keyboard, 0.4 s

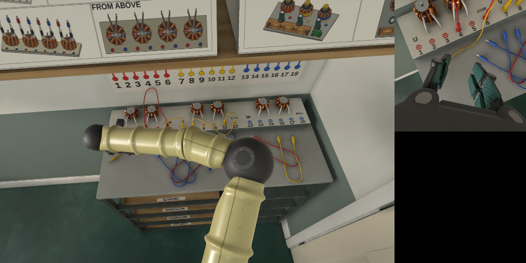R -305 839 485, 12 90 41, 81 15 -57, 50. Base. Camera 965, -2 84 54, 100 3 0

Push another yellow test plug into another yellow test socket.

> a61 f34 w4 k18 e9 j8
